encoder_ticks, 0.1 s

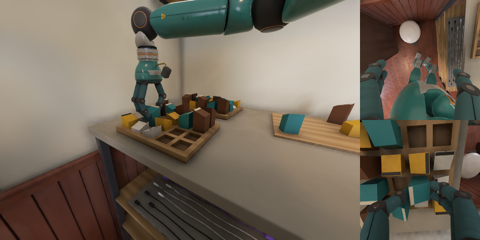R joints 106 50 -75 83 -88 87 117, 570 -126 870, 0 0 -100, -48 88 0, 33, tips 0 -25 145, 12 25 147, -12 25 147. L joints 128 79 -61 135 -52 97 19, 299 165 1066, 1 0 -100, 32 -95 0, 126, tips 0 75 145, 12 -74 147, -12 -74 147. Torso joints 407. Base. Head -26 20. Camera 183 -41 976, 85 -41 -34, -44 -90 0
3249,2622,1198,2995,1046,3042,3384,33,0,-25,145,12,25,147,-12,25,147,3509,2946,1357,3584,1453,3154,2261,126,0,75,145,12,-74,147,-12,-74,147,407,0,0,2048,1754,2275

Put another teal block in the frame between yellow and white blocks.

3243,2619,1195,2993,1040,3035,3383,19,0,-16,143,12,17,145,-12,17,145,3509,2946,1357,3584,1453,3154,2261,126,0,75,145,12,-74,147,-12,-74,147,407,0,0,2048,1754,2275
